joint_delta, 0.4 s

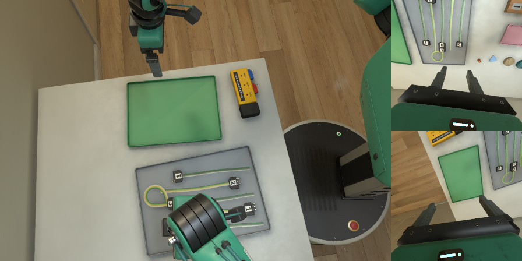R joints 111 30 -96 78 -73 98 -131, 664 -165 280, 0 0 -100, 0 100 0, 110. L joints 111 47 -102 103 95 -85 58, 612 239 213, 20 1 -98, -4 100 0, 50. Torso joints 529. Camera 561 259 926, 2 -32 -95, -100 0 -2

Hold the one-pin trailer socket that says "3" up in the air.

R500500500499500500500500 L445462448625283597731500
